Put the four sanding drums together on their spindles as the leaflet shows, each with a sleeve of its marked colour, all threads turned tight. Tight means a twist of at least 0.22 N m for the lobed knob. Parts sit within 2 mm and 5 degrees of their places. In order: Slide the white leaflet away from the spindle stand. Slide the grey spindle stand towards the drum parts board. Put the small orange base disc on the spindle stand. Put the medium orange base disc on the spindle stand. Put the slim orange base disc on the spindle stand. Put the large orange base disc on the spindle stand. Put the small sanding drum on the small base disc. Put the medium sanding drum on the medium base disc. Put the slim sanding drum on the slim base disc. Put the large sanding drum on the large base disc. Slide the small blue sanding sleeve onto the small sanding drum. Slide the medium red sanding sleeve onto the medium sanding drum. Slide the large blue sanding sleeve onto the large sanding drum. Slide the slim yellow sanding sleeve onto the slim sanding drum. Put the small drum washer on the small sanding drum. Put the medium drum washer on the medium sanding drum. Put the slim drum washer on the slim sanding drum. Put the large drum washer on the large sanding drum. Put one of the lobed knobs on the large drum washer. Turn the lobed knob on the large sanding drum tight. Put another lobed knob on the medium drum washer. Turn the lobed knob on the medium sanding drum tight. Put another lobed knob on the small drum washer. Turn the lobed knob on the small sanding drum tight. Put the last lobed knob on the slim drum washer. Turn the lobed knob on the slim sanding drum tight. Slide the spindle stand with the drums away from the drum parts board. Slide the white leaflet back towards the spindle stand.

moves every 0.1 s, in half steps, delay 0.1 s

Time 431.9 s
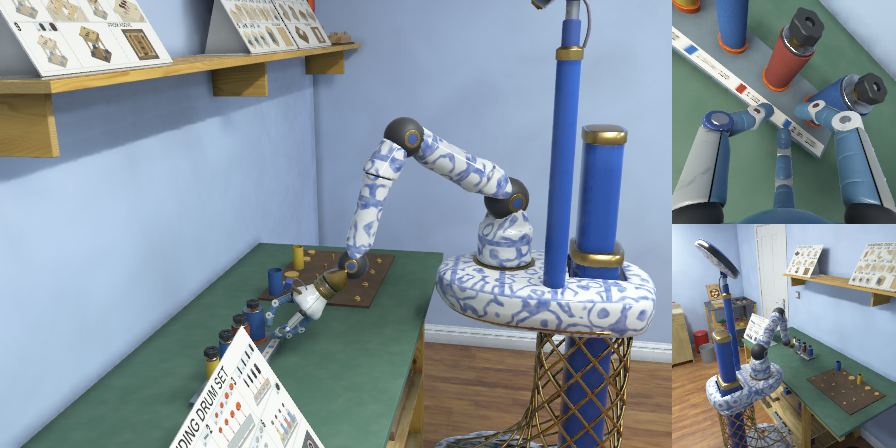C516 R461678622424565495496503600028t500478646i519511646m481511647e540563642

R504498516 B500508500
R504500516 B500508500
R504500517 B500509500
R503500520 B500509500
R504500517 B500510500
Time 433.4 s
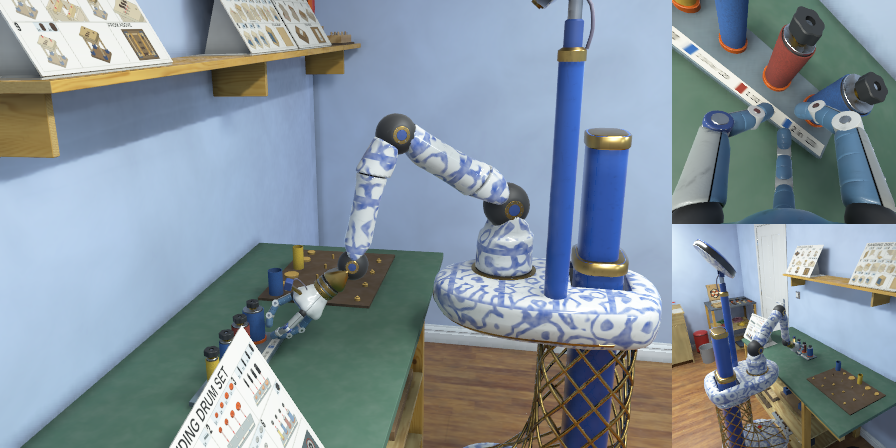C516 R461678622424565495496503600028t500478646i519511646m481511647e535560638

R507500529e500498516 B500514500
R506500532e499498523 B500515499
R505500530e499498523 B500516499
R507500529e499498523 B500516500
R510498531 B500516500
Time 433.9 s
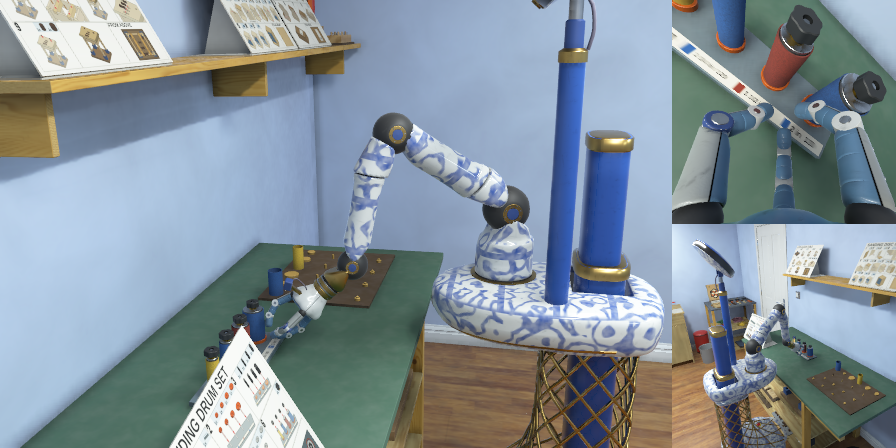C516 R461678623424565495496503600028t500478646i519511646m481511647e533559635

R508498533 B500516500
R506500532 B499516500
R508500531 B499517500
R508500533 B500517500
R508500533 B500517500
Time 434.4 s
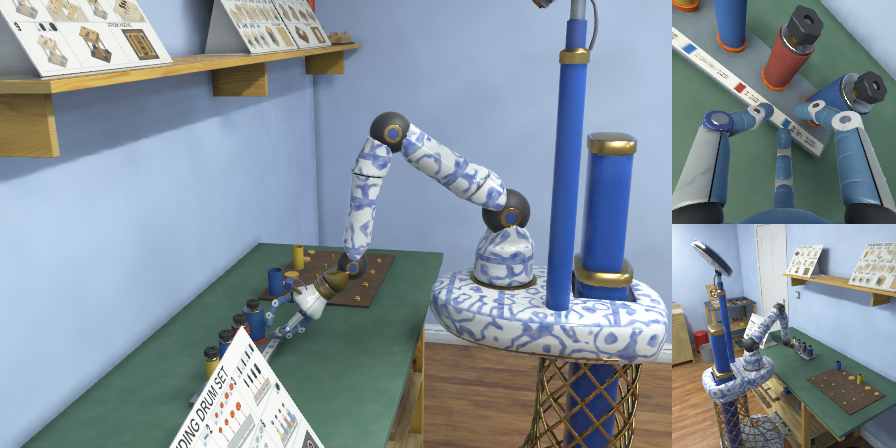C516 R461678622424565495496503600028t500478646i519511646m481511647e532558633

R509500535 B500517500
R509500535 B500518500
R506500533 B500518500
R508500533 B500518500
R509498535502500501500 B500518500
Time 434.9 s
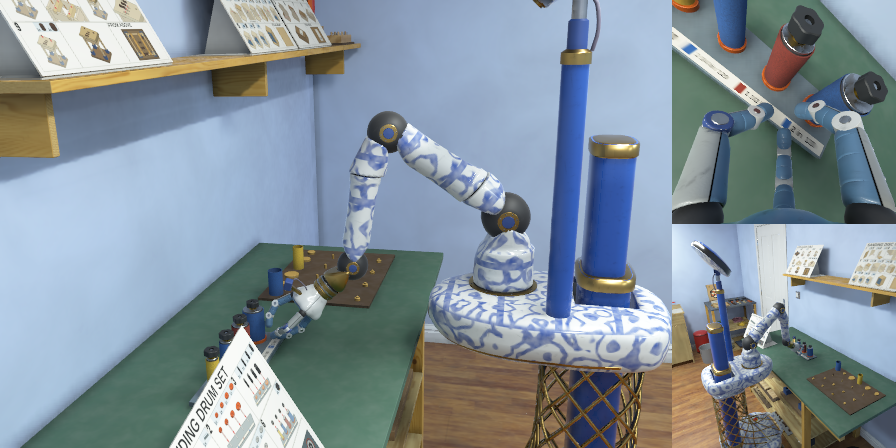C516 R461678622424565495496503600028t500478646i519511646m481511647e530558631

R509500535 B500518500
R509500535500500500500 B500518500
R509500537 B500518500
R509500535 B499518500
R509500535 B499518500
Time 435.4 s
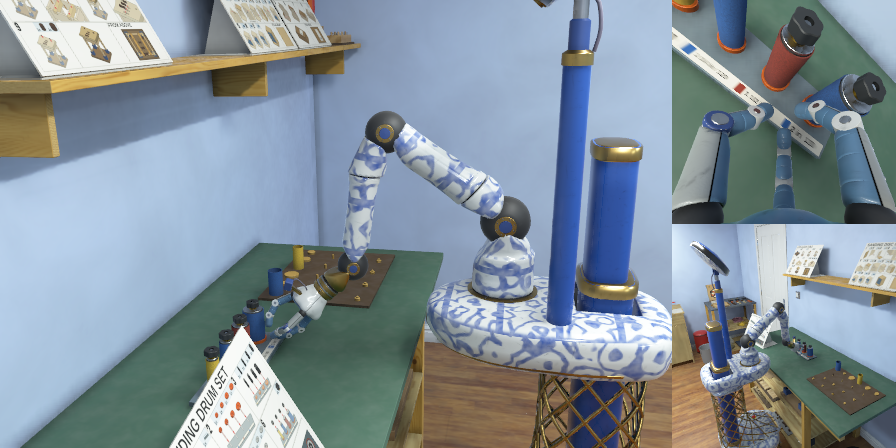C516 R461678622424565495496503600028t500478646i519511646m481511647e529557629

R509500535 B500518500
R507500535 B500518499
R507500535e506498517 B500518499
R509498535 B500518500
R508500533 B500518500
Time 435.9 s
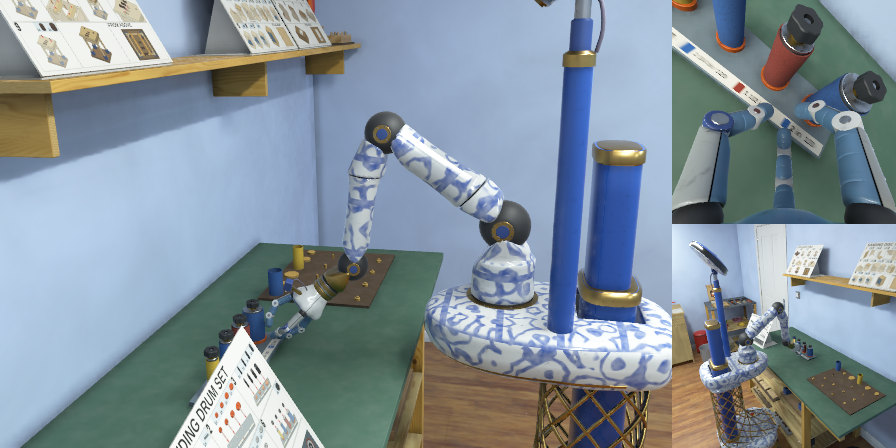C516 R461678622424565495496503600028t500478646i519511646m481511647e529557626

R509500535 B500517500
R509500535 B500517500
R509500535 B500517500
R508500531 B500518500
R508498533 B500517500
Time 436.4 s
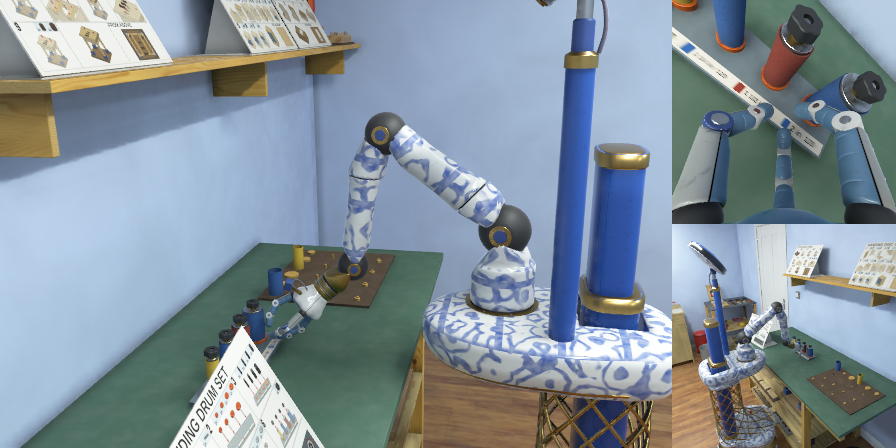C516 R461678622424565495496503600028t500478646i519511646m481511647e529557623

R508498533 B500517500
R508500533 B499516500
R508500531 B499516500
R508500531 B500516500
R507500529 B500516500
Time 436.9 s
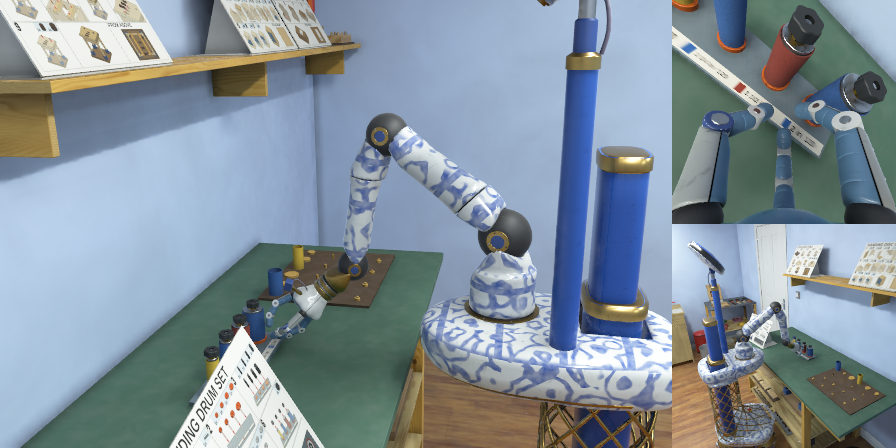C516 R461678622424565495496503600028t500478646i519511646m481511647e530558621

R507500529 B500515500
R507498529 B500515500
R505500530 B500515500
R506500525 B500514500
R508500525 B500514500
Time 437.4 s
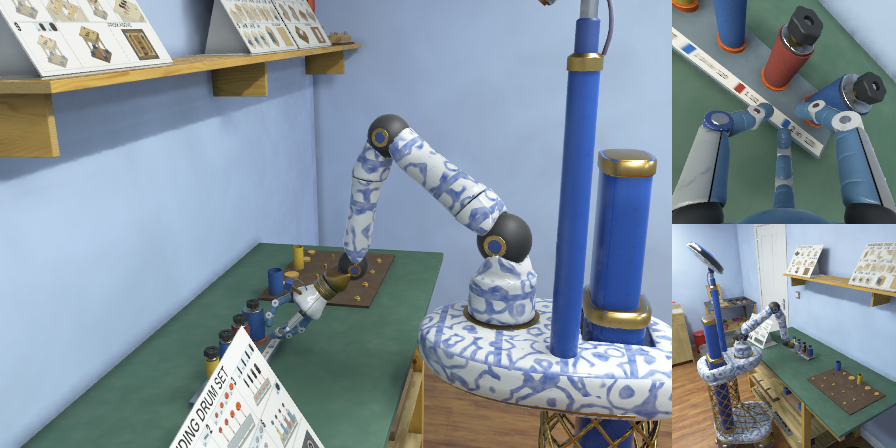C516 R461678622424565495496503600028t500478646i519511646m481511647e530558618

R507500527 B500513500
R506500525 B500513500
R506500525 B500512500
R506500523e503500505 B500512499
R505498521e503500505 B500512500
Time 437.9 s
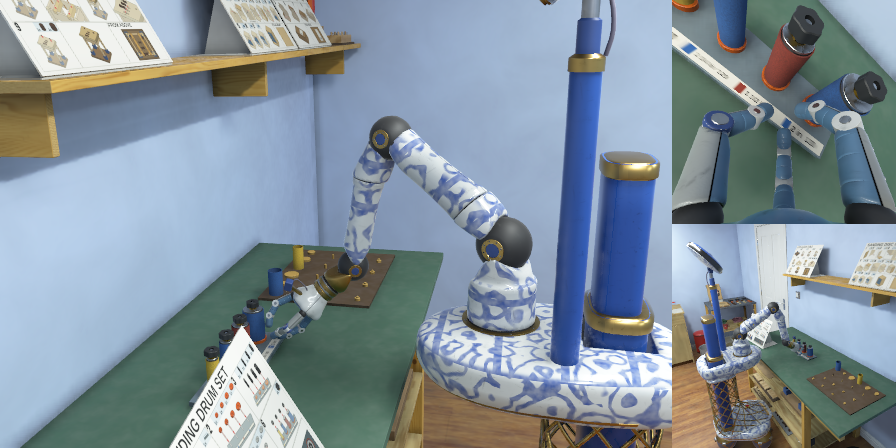C516 R461678622424565495496503600028t500478646i519511646m481511647e531559615

R505498521 B500512500
R505500521 B500511500
R505500521 B500510500
R504500517 B499509500
R504500517 B499509500
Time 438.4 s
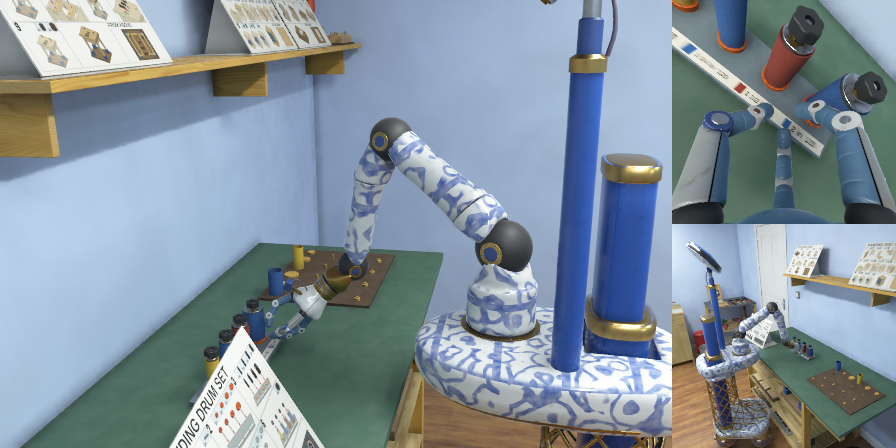C516 R461678622424565495496503600028t500478646i519511646m481511647e531559612

R504498517 B500509500
R504500516 B500508500
R503500514 B500507500
R503498514 B500507500
R501498512 B500507500
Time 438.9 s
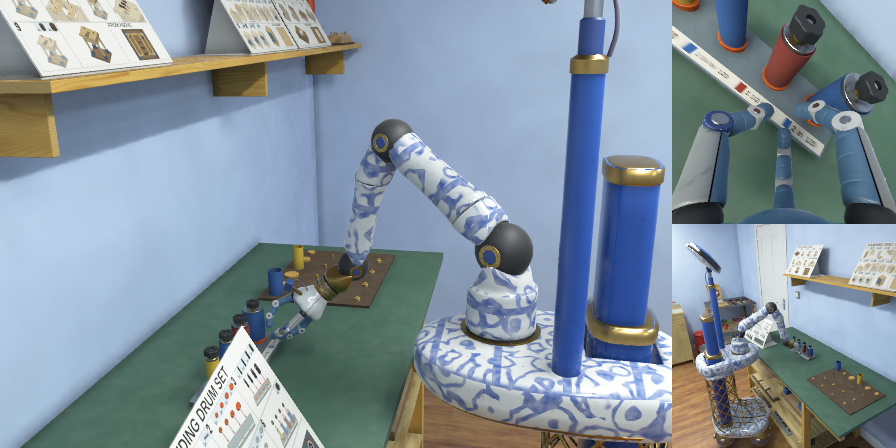C516 R461678622424565495496503600028t500478646i519511646m481511647e532560610

R502500510 B500506500
R504500509 B500505500
R502500510 B500504500
R502500508 B500504500
R502500508 B500504500
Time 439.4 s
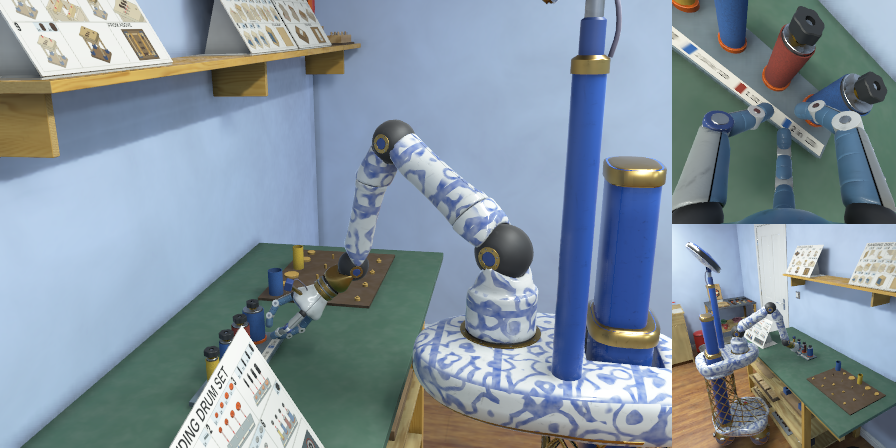C516 R461678622424565495496503600028t500478646i519511646m481511647e532560609

R501500506 B500503500
B500502500
R500500502
R500498502 B500501500
hold
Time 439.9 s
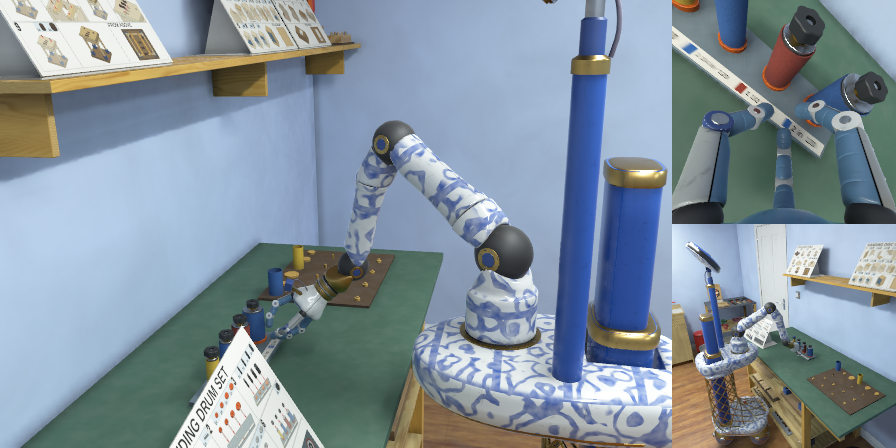C516 R461678622424565495496503600028t500478646i519511646m481511647e532560608

hold
R500500500
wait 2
R493506498
R484514496
R476522494
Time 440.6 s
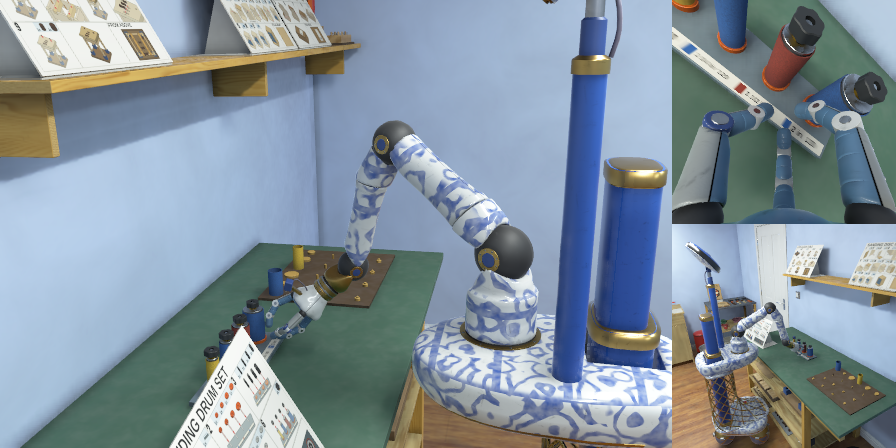C516 R461678622424565495496503600028t500478646i519511646m481511647e532561608

R469522493
R465518492
R463512493
R469508491
R476502494
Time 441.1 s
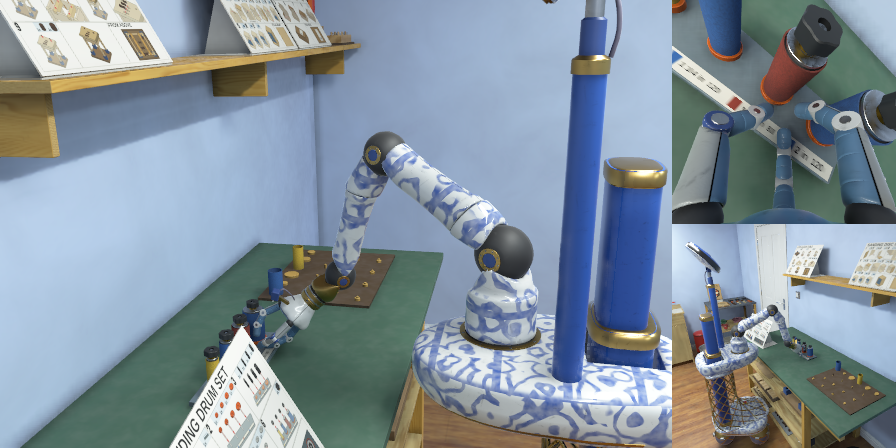C516 R452683620424565495496503600028t500478646i519511646m481511647e527566608

R482500494
R484500494500498500500
R482500492
R474498488500496500500
R460498481
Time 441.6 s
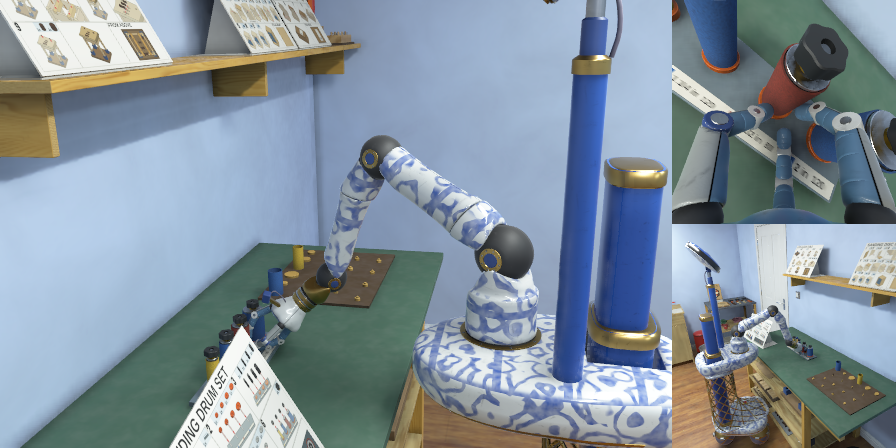C516 R448684618424565494495503600028t500479646i518513646m481511647e525568607

R447498476500496502500t500499501
R440500474500494502500t500501500i505492501m502499499
R431498470499494502500t500503500i501486499m507496497
R428500466499494502500t500507498i500484499m511493496
R424502459499492504500e471526483
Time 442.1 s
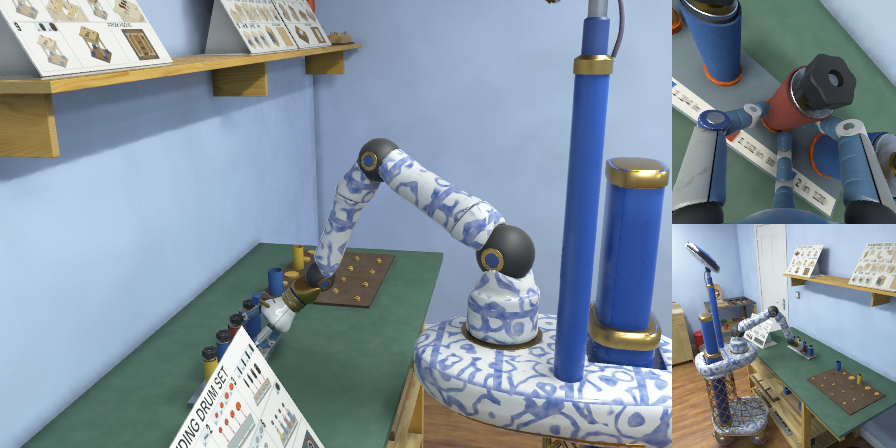C516 R442684616426566492492503600039t500474647i511524644m476515648e523569606

R420504454498490507500
R418506451498490507500
R417506449496490509500
R419506446494488510500
R425506448494488508500
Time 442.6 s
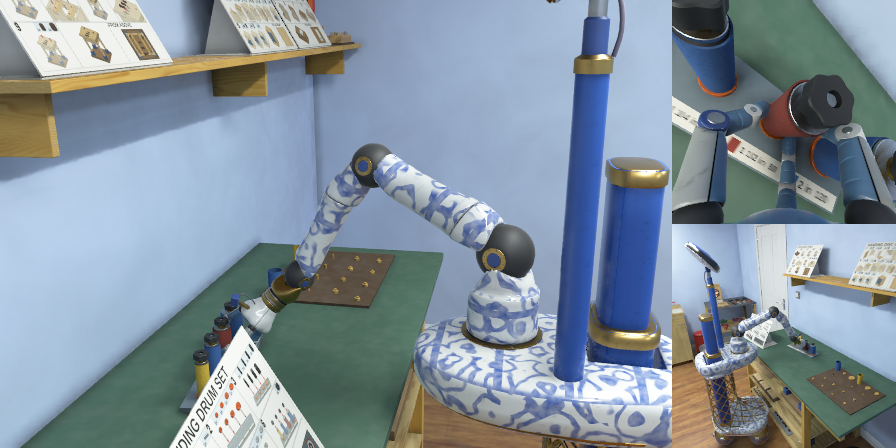C516 R430683611427568491489501599045t500474647i507527643m473525648e519572603

R422508445494486510500
R442510450495488505500t500505498i501486498m513474495
R452504448499490502500t500497502i505499502m501489500
R454504450500492502500i507499503m500488500
R459504452i508499503m500486500
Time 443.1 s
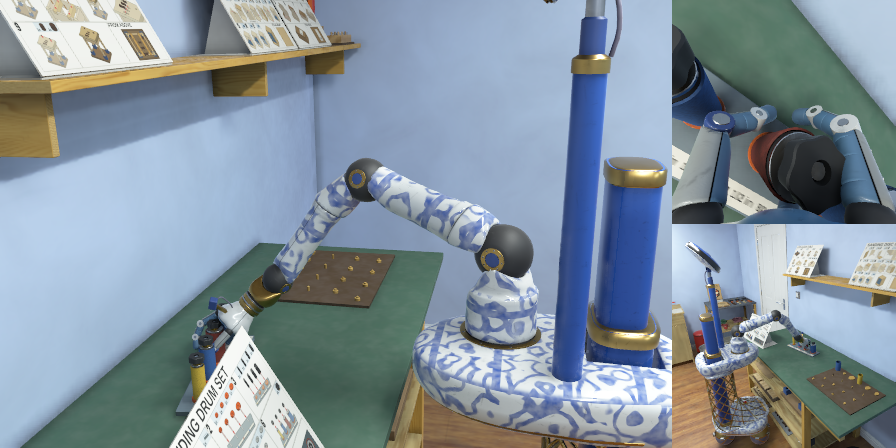C516 R417683606426565484481504598028t500482645i513513645m484525646e516580605

R469504458502498501500i506497501m502483498
R472504462i504495500m503481498
R486504470m503480498
R502504475m504479498
R525500469501504498500i499497500m504477497
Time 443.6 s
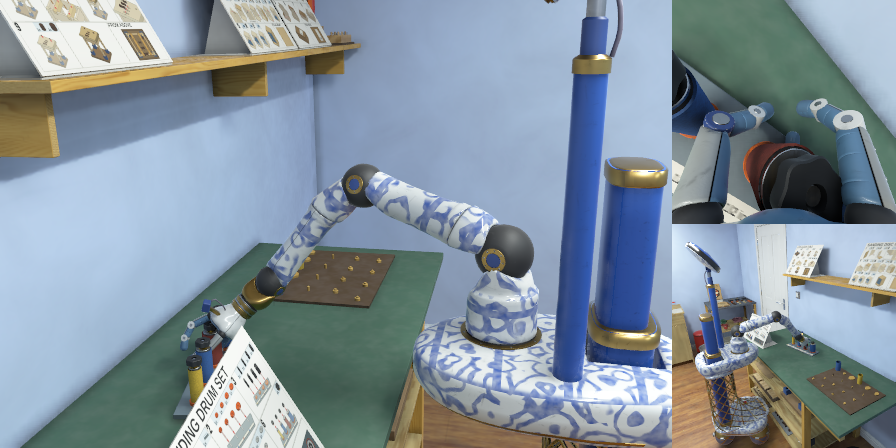C516 R414683603425564480478504597035t500478647i522512647m481524647e515582604

R545494458501506498500t500502500i498499499m500479498
R560488442500508500500t500502499i495499498m499485498
R565480428502506501500t500507497i488495495m504482496e493430432
R555476423502510500500t500511495i483491492m512478492
R541476422502512500500t500515493i480488489m521472487
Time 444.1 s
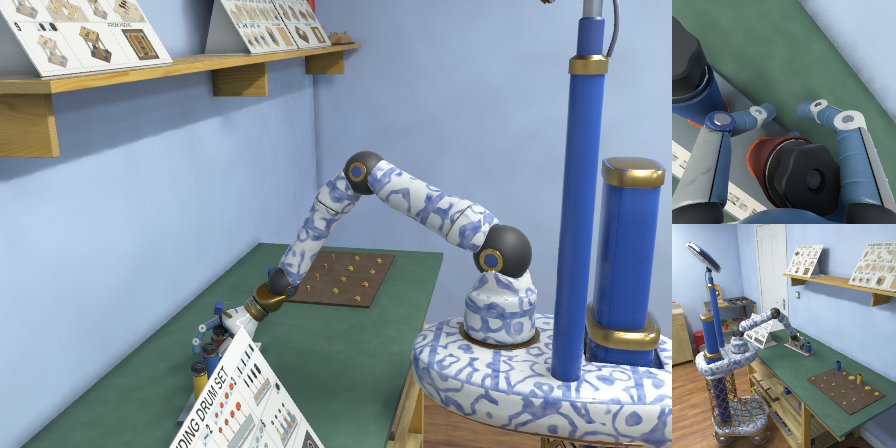C516 R423682595426564480478504597033t500482646i519511646m481527647e517574601

R524480428t500512494i484491491m522468486
R509482438500510498500i492495496m519469489
R502486456t500487506i513507508m497489503
Rt500487506m494489505
Ri512506506m494486504
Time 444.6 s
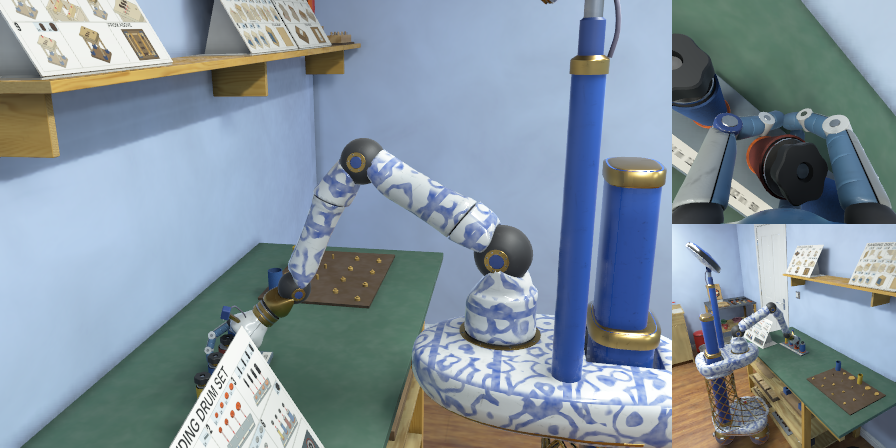C516 R429679585425565484482503598010t500493641i504504639m491524643e515566589

Rm499479501
Rt500496500i505502501m500476499
R501496487t500491500i508504500m496477498
R500498492t500486500i512507500m490478497
R499498496i510506500m488480496
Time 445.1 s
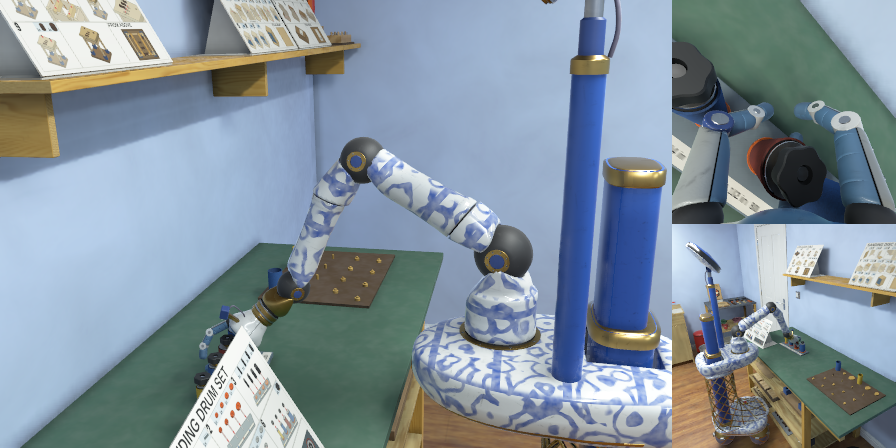C516 R428678584425565485482502598038t500477646i520511647m480528648e515566589

R500500502i507504500m488482497
R502502510m488483497
R503504514t500499500m487483498
R503502514m487484498
R501502512m490488499
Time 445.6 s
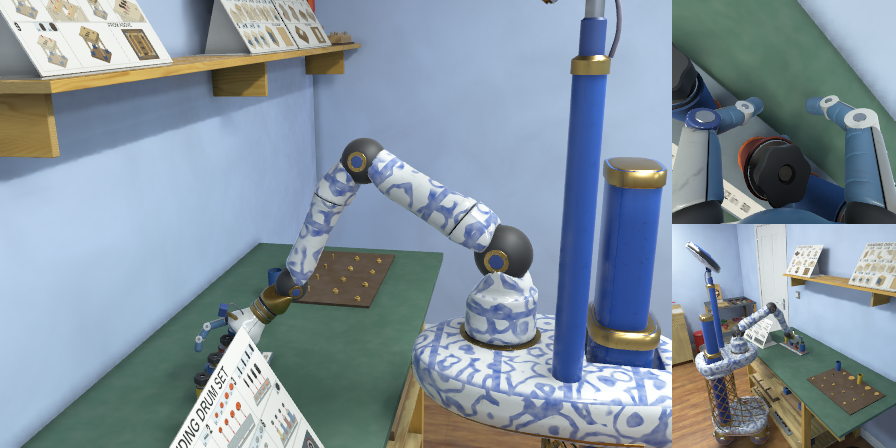C516 R427678586425565485482502598052t500466647i530517646m472515645e516566591

R502502510m491492500
R503502505m493495500
Rm495498501
Rm497500501
Rm498501501
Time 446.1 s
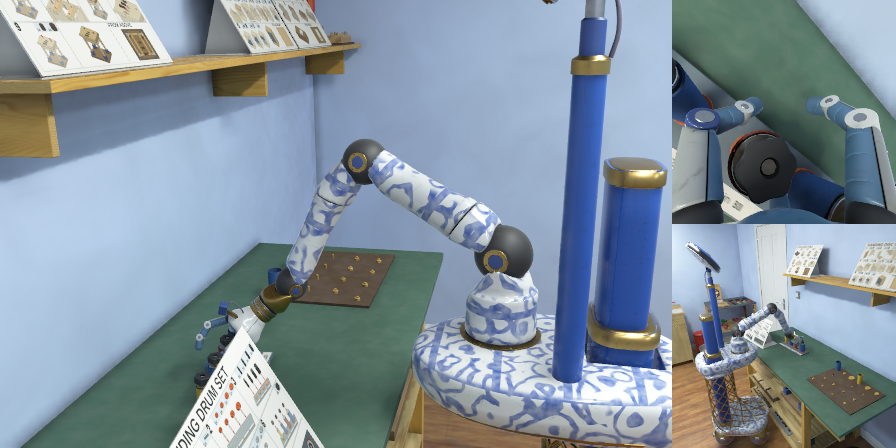C516 R427678589425565486484503599056t500465647i530518646m463507645e516567593

Rm499502501
R500498502m500503501
R497486503m500503501
R493472504m503505501
R494460501m505507500e516474496
R498450500m505506500
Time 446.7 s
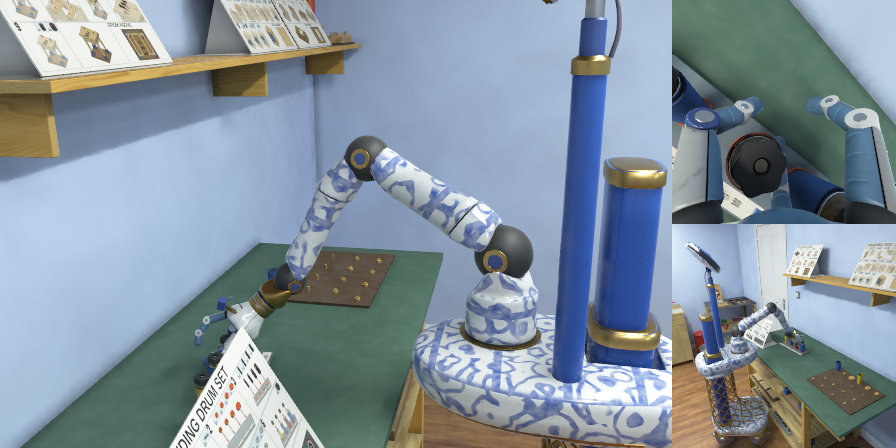C516 R426675590425565486484503599056t500465647i530518646m465513647e517566593

R500446500m504503500
R500444502t500503500i498499500m504500500
R506440499502498500500t500508500i493496500m508496500
R516436496506494501500t500512500i490494500m511494500
R536440489517484502500t500511500i490494500m510494500
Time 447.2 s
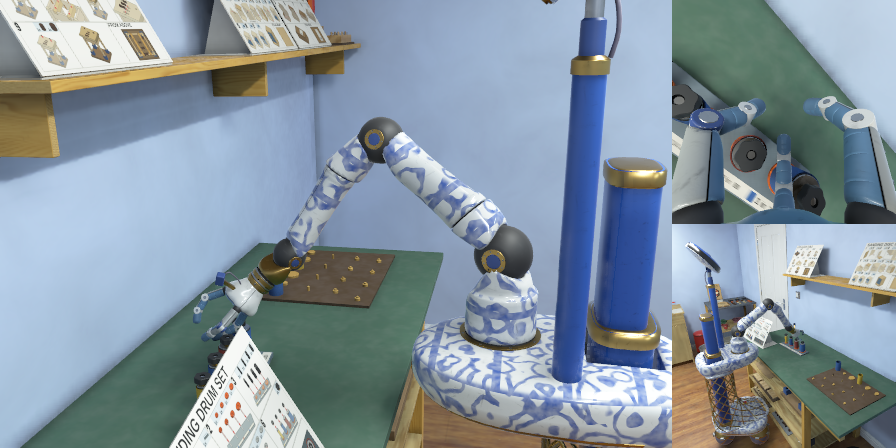C516 R427661590425565486484503599049t500468647i528516646m472516647e524556593

R556452486532472503500t500504499i495497499m506497498
R567470481546460503500t500512495i485491493m516491492
R571492480557452505500t500501500i499500500m501499500
R569514481561448504500t500507498i492495497m508495497
R566532482563446503500t500496502i504503503m495503503
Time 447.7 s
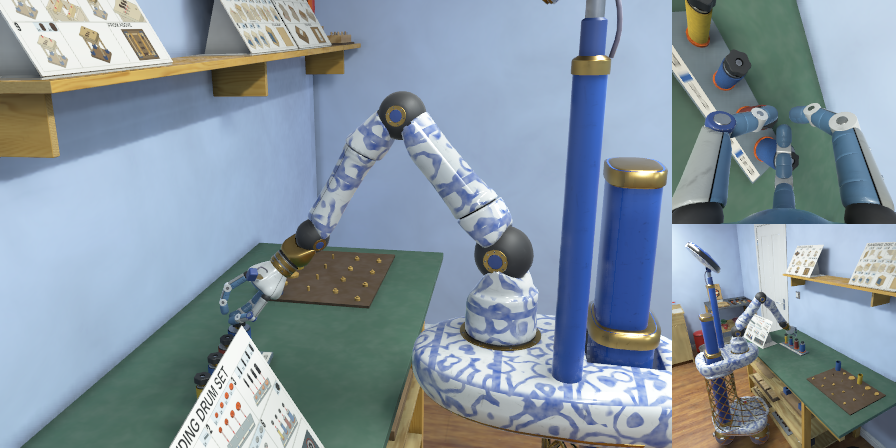C516 R441651586427567487458471586015t500483644i513508643m488507643e534543584

R556548484563446505500m496503502e474502447
R546562487561448505500t500496502e458518447
R534572489561448504500e446532449
R527576493561450504500
R519578495548462504500
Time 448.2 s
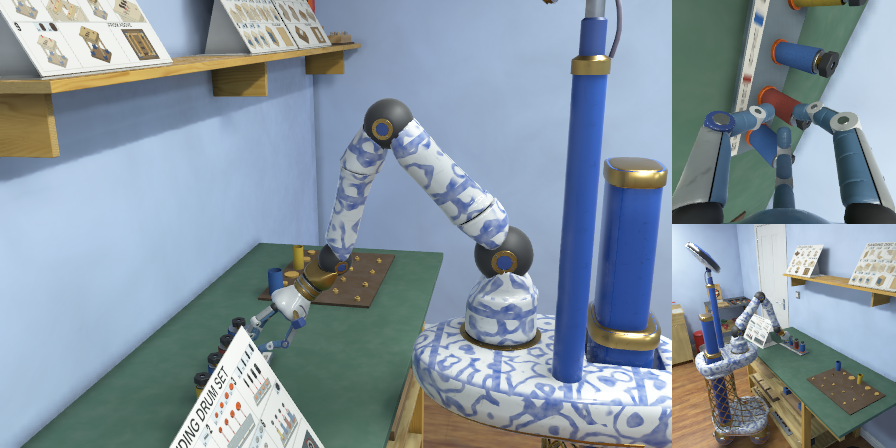C516 R455664582430571490430435529024t500480646i517510646m483510646e527545571

R512576497533474502500
R506564499519486502500
R502546500
R502524500
hold
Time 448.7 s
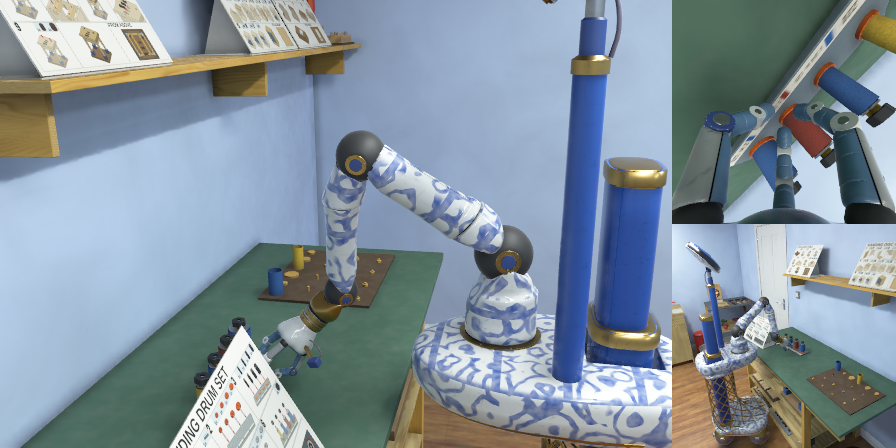C516 R458683582430571494429430494024t500480646i517510646m483510646e513559564

hold
hold
R498508500
R496518501
R490522500
R488520501
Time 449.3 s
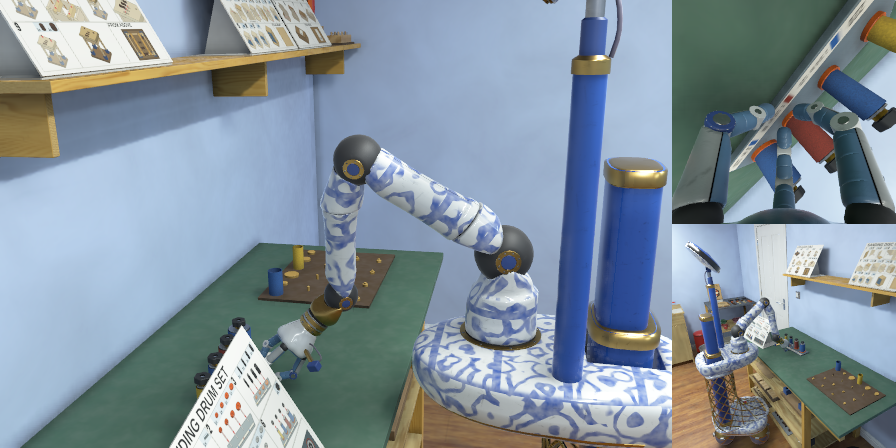C516 R458684582430571494429430494024t500480646i517510646m483510646e511561565

R485514499
R481506498
R483502496
R483498496
R483498496
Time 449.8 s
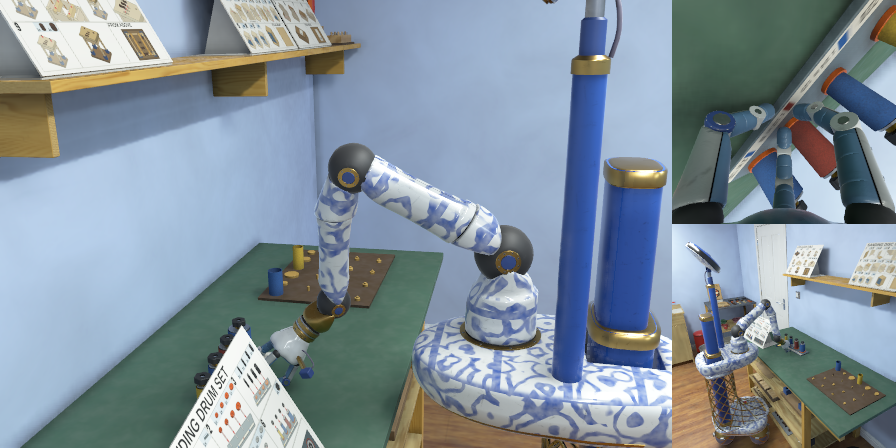C516 R453688581430571494429430494024t500480646i517510646m483510646e509565565

R478498495
R471500493
R465502492t500504500
R456502490
R450504490499498504500t500507500
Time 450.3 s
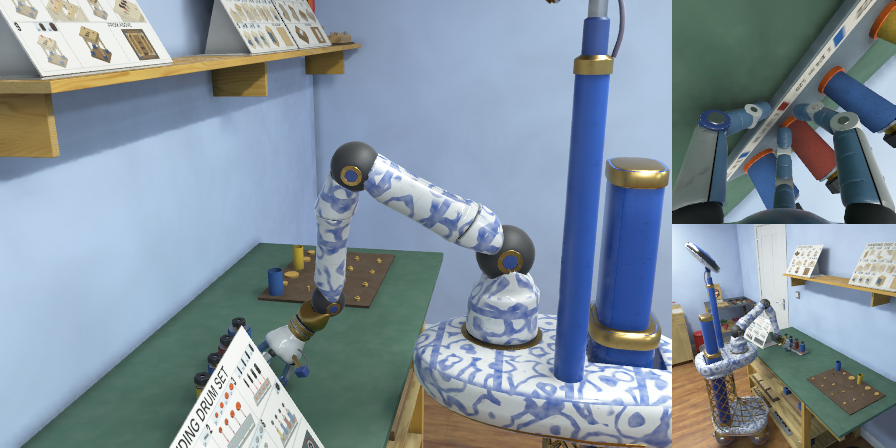C516 R452687581432573495427432494028t500474647i517510646m483510646e510564564

R443506487t500509499
R441508488t500512499e485524491
R441508488t500513499e484526487
R443508487t500515498e485524491
R448508488t500516497
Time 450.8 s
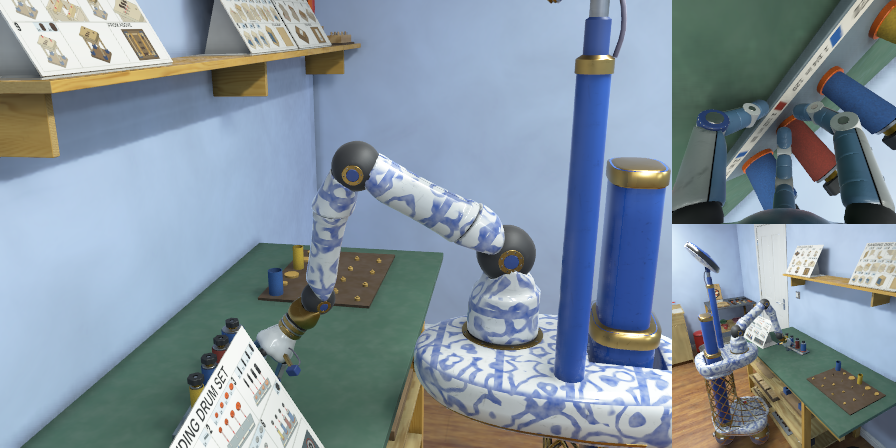C516 R448687580434575495426433494029t500472647i517510646m483510646e510564563

R452508489t500517497
Rt500518496
Rt500518496
R467506490t500518495
Rt500517495
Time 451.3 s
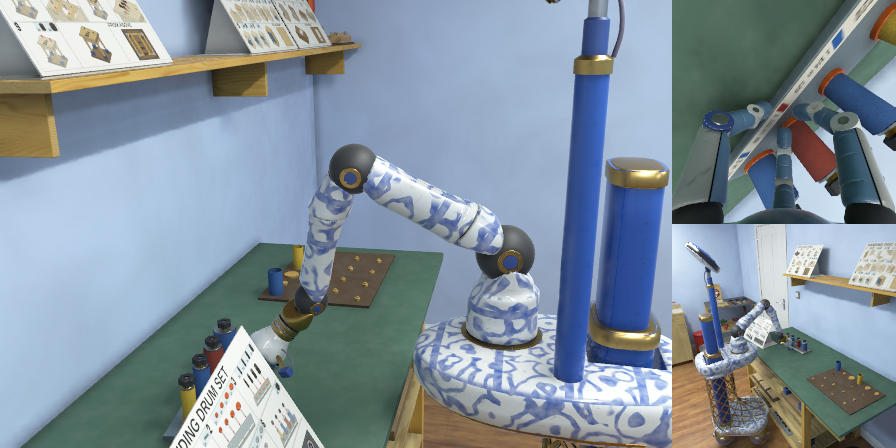C516 R444687580433574495426433494027t500476648i517510646m483510646e509565563

Rt500517495
Rt500516495
Rt500516494
hold
hold
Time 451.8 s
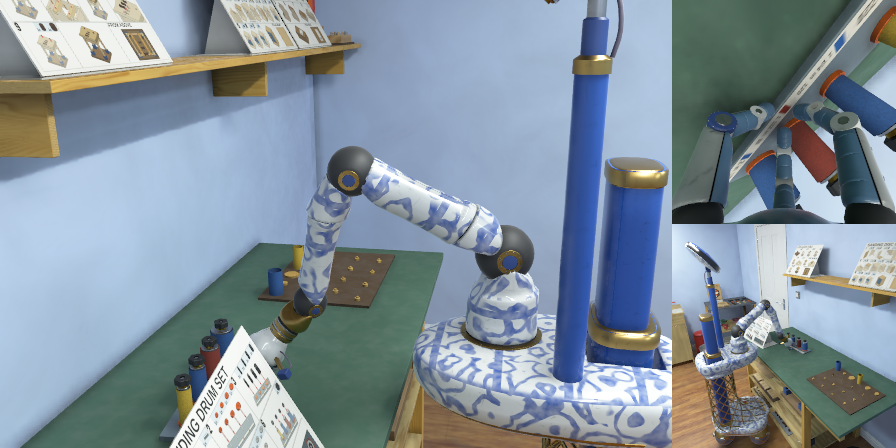C516 R443688579433574495427432494025t500479648i517510646m483510646e508566563

hold
R476498494
R469496493
R456496490t500514494
R444496489
R433496488t500516493
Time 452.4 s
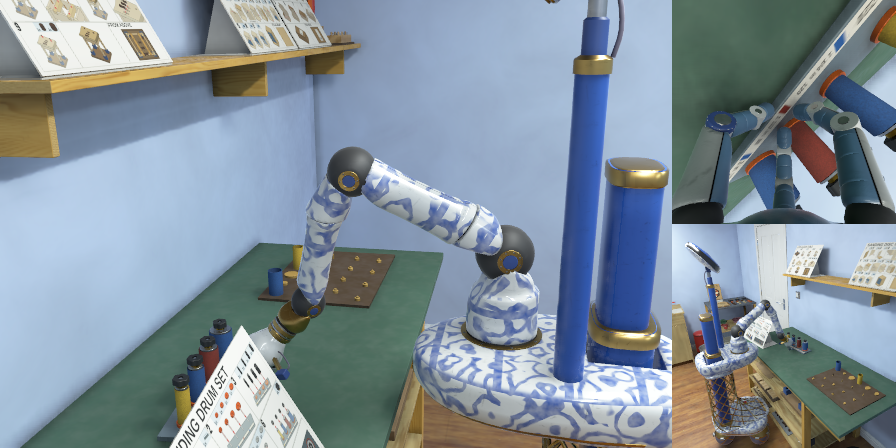C516 R442688579433574495427432494025t500479647i517510646m483510646e508566563

R424498486t500518493
R420500483t500520493
R420500485t500521493
R422500484t500521493
R424500486t500522493
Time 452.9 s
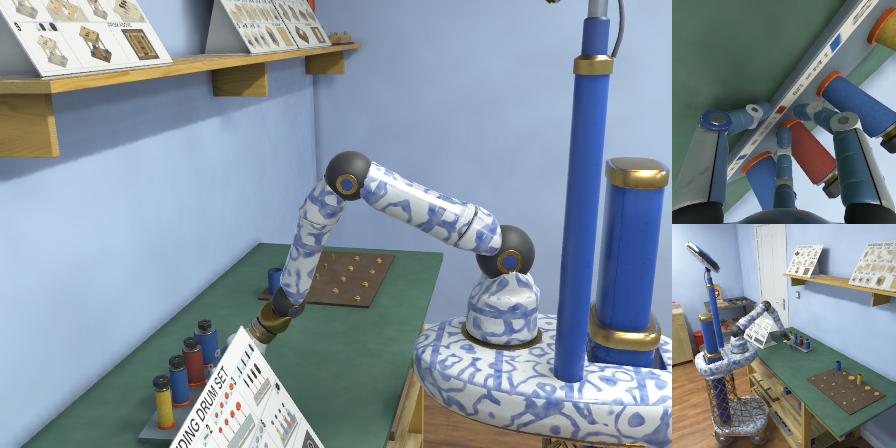C516 R432688578433574495426433494027t500475647i517510646m483510646e507569564

R424498486t500522493
R424498486t500523492
R426500485t500524491
R435498487t500524491
R446498489
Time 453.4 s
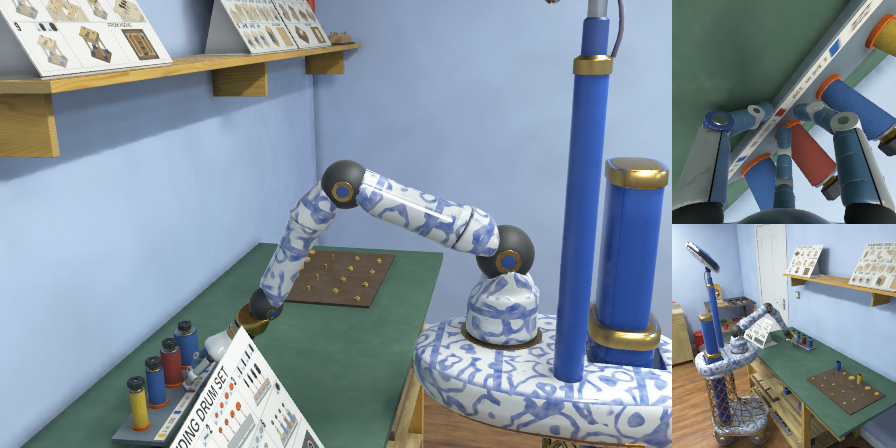C516 R419688575433574495426433494026t500477647i517510646m483510646e505574567

R456496490
Rt500522491
hold
hold
hold
